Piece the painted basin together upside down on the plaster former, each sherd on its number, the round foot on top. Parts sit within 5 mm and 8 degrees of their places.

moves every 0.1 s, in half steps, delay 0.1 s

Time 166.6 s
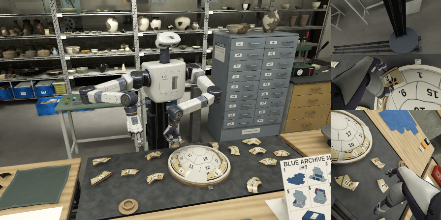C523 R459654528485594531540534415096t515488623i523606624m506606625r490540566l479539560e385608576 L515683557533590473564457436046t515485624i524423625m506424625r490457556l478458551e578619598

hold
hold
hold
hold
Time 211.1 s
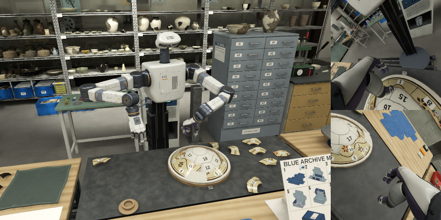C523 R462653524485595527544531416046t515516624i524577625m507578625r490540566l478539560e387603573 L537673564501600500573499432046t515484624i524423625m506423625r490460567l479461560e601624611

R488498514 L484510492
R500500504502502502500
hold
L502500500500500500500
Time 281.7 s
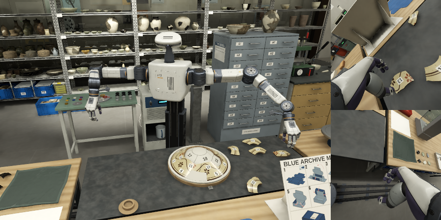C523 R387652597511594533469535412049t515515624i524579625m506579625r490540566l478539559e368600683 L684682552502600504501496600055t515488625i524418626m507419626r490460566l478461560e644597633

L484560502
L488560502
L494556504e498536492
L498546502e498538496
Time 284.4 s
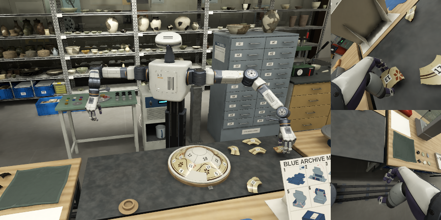C523 R387652597511594533469534411049t515515624i524579625m506579625r490540566l478539559e368600683 L679690550502600506498494600055t515490625i524420626m507420626r490460560l479461555e644599632

L406474414510472502500
L402486420512470504500l500499498e490486444
L404486430512468504500r499499498l500499498e492508456
L394484434512462506500
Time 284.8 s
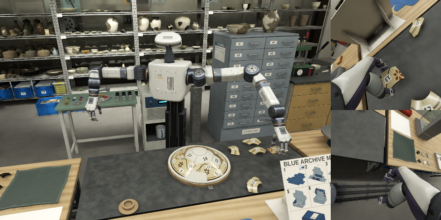C523 R387653596511594533469535412049t515515624i524579625m506579625r490540566l478539559e368600683 L660683534499599513480487597055t515490625i524420625m507420626r491459558l479459553e642591621

L382486437512456506500
L370488437514454506500r500498499l500499499
L370490439514454508500
L366490443514454510500
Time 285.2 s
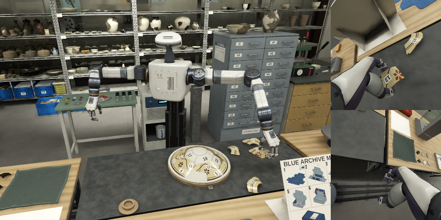C523 R387652597511594533469535412049t515515624i524579625m506579625r490540566l478539559e368600683 L636680522490597521455477586055t515490625i524420625m507420626r490458556l478458551e640598610

L364492451514454512500
L360490461512458512500
L360488473510462510500
L372488499508468508500
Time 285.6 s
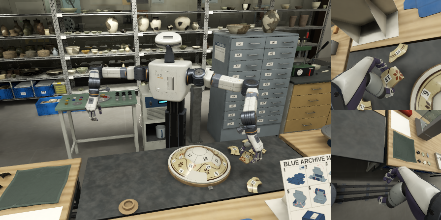C523 R387652597511594533469535412049t515515624i524579625m506579625r490540566l478539559e368600683 L608678512476594524433466565055t515490625i524420625m507420626r490457556l478458551e632609594

L392490526506476508500e482508476
L420504538504484506500
L446518530502490504500
L470522518
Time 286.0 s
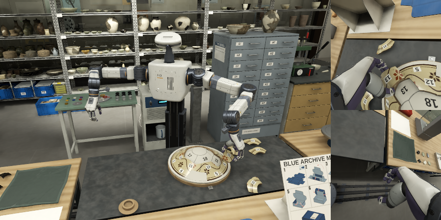C523 R387653597511594533469535412049t515515624i524579625m506579625r490540566l478539559e368600683 L585676514467592523424460551055t515490625i524420625m507420626r490457556l478458551e627613586

L488512506502498502500
hold
hold
hold
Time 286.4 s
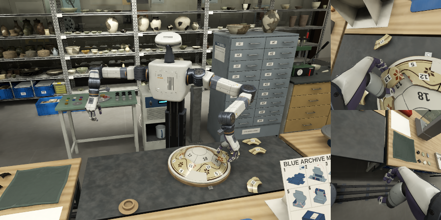C523 R387653597511594533469535412049t515515624i524579625m506579625r490540566l478539559e368600683 L581679517465591523423458548055t515490625i524420625m507420626r490457556l478458551e626614586

L494510502
L488524504498502502500
L484530508
L484526508
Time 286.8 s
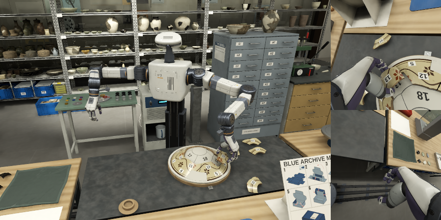C523 R387652597511594533469535412049t515515624i524579625m506579625r490540566l478539559e368600683 L579681517465591523424458549055t515490625i524420625m507420626r490457556l478458551e626615586

L486520506
L490516504
L494510498500504500500
L496504494500508500500
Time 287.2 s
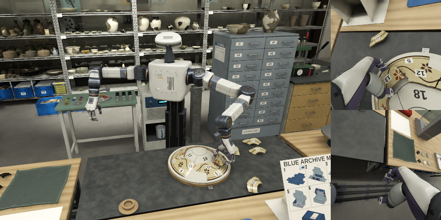C523 R387652597511594533469535412049t515515624i524579625m506579625r490540566l478539559e368600683 L577686518465591522424458550055t515490625i524420625m507420626r490457556l478458551e625616585

L496498492500508500500
L496498492498506500500
L496500498492500498500
L496502504486494498500
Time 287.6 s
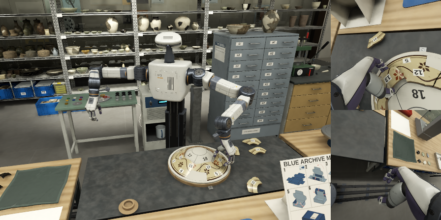C523 R387652597511594533469535412049t515515624i524579625m506579625r490540566l478539559e368600683 L576687517466591524426458553055t515490625i524420625m507420626r490457556l478458551e624617584

L498500508490490502500
L498498510498490506500
L494496508
L492496504502500504500
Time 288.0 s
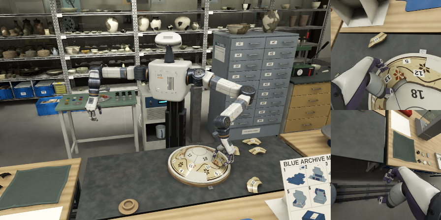C523 R387652597511594533469535411049t515515624i524579625m506579625r490540566l478539559e368600683 L575687518464592517424461552055t515490625i524420625m507420626r490457556l478458551e626616586

L492496502502502504500
L492496502504502508500
L494496504504500508500
L496498504504498508500
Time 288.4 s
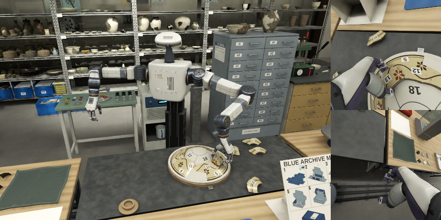C523 R387652597511594533469535412049t515515624i524579625m506579625r490540566l478539559e368600683 L573686519460590518426457551055t515490625i524420625m507420626r490457556l478458551e626616586

L498498504502498506500
hold
hold
L498500500
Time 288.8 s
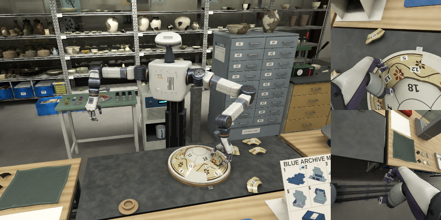C523 R387652597511594533469535412049t515515624i524579625m506579625r490540566l478539559e368600683 L573686520457588519427453550055t515490625i524420625m507420626r490457556l478458551e626616587

hold
Lt500493500i500503500m499504499
Lt501500500i500500501m500501500
Lt500502500i500498500m500498500
